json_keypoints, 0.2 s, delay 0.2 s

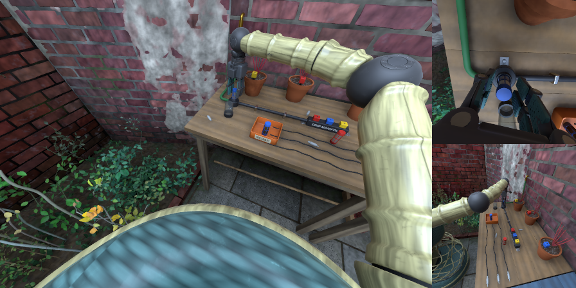R 819 226 77, 0 0 -100, -29 -96 0, 44. Camera 122 31 479, 60 26 -76, 40 -92 0
{"arm": {"points": [819.1, 226.1, 197.1, 828.2, 256.5, 77.0, 809.8, 195.3, 77.1]}}

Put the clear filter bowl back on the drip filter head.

{"arm": {"points": [817.2, 226.4, 224.3, 829.7, 269.4, 104.2, 804.6, 183.0, 104.4]}}
